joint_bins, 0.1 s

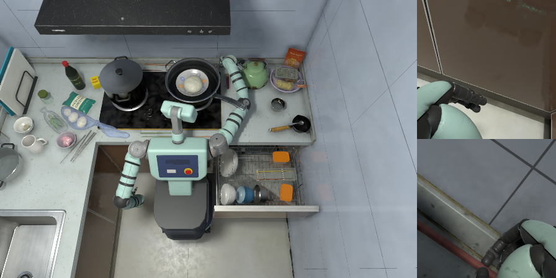R joints 108 60 -50 61 97 -78 50, 813 -251 831, 6 24 -97, 100 0 6, 0, tips 15 31 90, 15 47 92, 5 37 56. L joints -42 22 -19 93 89 42 52, 34 389 350, 79 8 -61, 48 -70 53, 81, tips 13 10 103, 18 -89 104, 3 -89 105. Torso joints 17. Base. Camera -485 -166 2390, 42 0 -91, 0 -100 0

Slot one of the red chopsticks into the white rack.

130 127 129 123 132 125 124 0 128 128 128 128 128 128 128 128 128 128 128 128 128 128 128 128 255 128 128 128 128 128 128 128 128 128 128 128 128 128
